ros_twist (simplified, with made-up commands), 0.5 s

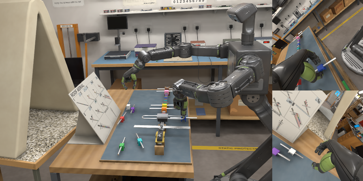R 707 -140 124, -1 0 -100, 100 3 -1, 32, tips 14 23 125, 23 70 125, 6 70 125, -10 40 66, -22 39 59. L 364 132 50, 0 0 -100, 0 100 0, 32, tips 14 -23 124, 24 -70 125, 6 -70 125, -10 -40 66, -21 -39 59. Base. Camera 379 1609 683, 15 -94 -31, -99 -14 -5

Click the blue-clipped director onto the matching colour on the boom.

right_twist: {linear: {x: 0.001, y: 0.001, z: -0.001}, angular: {x: 0.00, y: 0.00, z: 0.00}}
right_gripper: {position: 0.032}
right_thumb: {thumb_x: 0.000, thumb_y: 0.000, thumb_z: 0.000}
right_index: {index_x: 0.000, index_y: 0.000, index_z: 0.000}
right_middle: {middle_x: 0.000, middle_y: 0.000, middle_z: 0.000}
right_ring: {ring_x: 0.000, ring_y: 0.000, ring_z: 0.000}
right_little: {little_x: 0.000, little_y: 0.000, little_z: 0.000}
left_twist: {linear: {x: 0.001, y: -0.001, z: -0.017}, angular: {x: 0.00, y: 0.00, z: 0.00}}
left_gripper: {position: 0.032}
left_thumb: {thumb_x: 0.000, thumb_y: 0.000, thumb_z: 0.000}
left_index: {index_x: 0.000, index_y: 0.000, index_z: 0.000}
left_middle: {middle_x: 0.000, middle_y: 0.000, middle_z: 0.000}
left_ring: {ring_x: 0.000, ring_y: 0.000, ring_z: 0.000}
left_little: {little_x: 0.000, little_y: 0.000, little_z: 0.000}
cmd_vel: {linear: {x: 0.000, y: 0.000}, angular: {z: 0.000}}
